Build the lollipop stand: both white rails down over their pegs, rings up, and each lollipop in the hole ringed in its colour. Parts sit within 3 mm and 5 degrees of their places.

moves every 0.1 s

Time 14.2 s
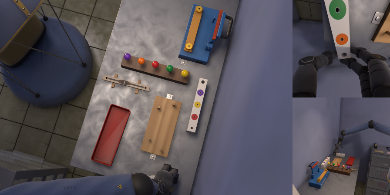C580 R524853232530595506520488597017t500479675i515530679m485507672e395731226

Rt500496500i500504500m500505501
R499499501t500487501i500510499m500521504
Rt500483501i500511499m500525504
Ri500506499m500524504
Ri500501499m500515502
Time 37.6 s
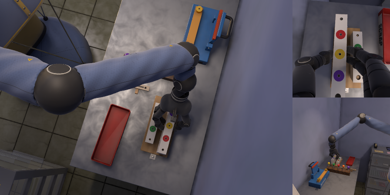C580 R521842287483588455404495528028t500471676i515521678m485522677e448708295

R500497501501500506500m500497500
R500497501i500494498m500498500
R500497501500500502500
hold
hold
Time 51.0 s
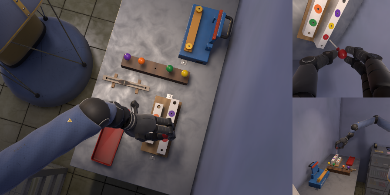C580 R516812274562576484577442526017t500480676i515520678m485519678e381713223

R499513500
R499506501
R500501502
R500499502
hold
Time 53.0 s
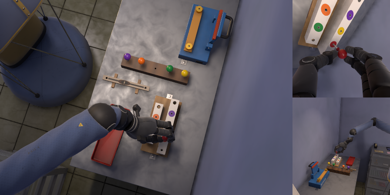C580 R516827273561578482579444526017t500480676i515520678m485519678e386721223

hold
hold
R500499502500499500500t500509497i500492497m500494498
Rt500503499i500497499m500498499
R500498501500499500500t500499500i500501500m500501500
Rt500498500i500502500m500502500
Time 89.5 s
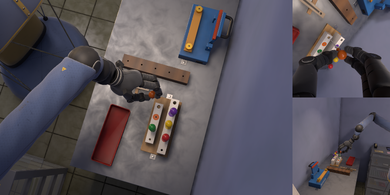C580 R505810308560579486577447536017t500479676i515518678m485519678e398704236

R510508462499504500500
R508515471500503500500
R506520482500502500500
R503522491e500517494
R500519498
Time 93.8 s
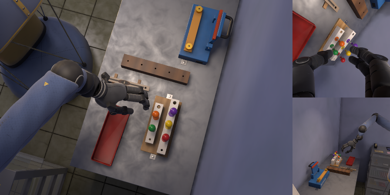C580 R490811299560578484578447533046t500465677i515534678m485534678e385704228

R484479507t500498500e487485499
R488485505e490490499
R493490503
R497495502
hold
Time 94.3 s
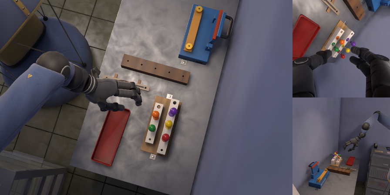C580 R484804301560579484578447533050t500463677i515535678m485535678e381698229

hold
hold
hold
hold
hold
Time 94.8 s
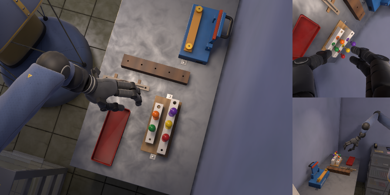C580 R484804301560579484578448533050t500463677i515535678m485535678e381698229

hold
hold
hold
hold
hold
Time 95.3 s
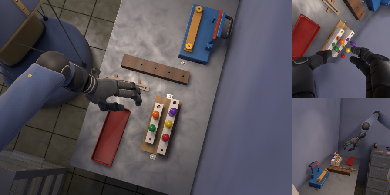C580 R484804301560579484578448533050t500463677i515535678m485535678e381698229

done
